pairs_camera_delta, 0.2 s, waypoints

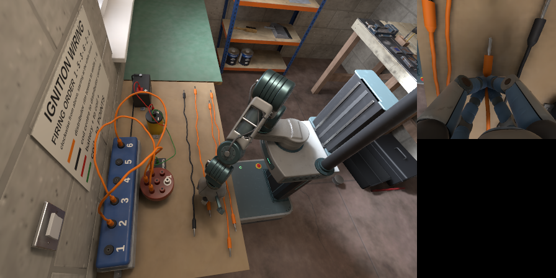R -2 240 877, -14 55 83, -86 -48 17, 2, tips 0 -8 159, 10 0 160, 0 13 160, -14 0 160. Base. Camera 1715, 14 -54 -83

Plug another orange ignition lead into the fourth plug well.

position x=+0 y=+0 z=+3 rotation rx=+0.3 ry=-0.1 rz=+0.1 grip=-2 thumb thumb_x=+0 thumb_y=+17 thumb_z=-10 index index_x=-25 index_y=+0 index_z=-15 middle middle_x=+0 middle_y=-26 middle_z=-16 ring ring_x=+26 ring_y=+0 ring_z=-15 | base forward=+0 left=+0 turn_left=+0.0
